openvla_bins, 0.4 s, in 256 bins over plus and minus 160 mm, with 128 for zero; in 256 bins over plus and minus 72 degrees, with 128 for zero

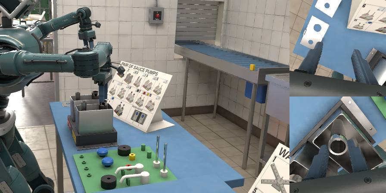R -178 5 1483, -4 96 28, -18 27 -95, 34. L -299 -243 1881, 10 93 36, 57 24 -78, 53. Base. Camera 623, 4 -96 -28

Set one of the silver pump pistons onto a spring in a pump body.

131 109 120 128 128 128 80 128 128 128 128 128 128 122 128 128 128
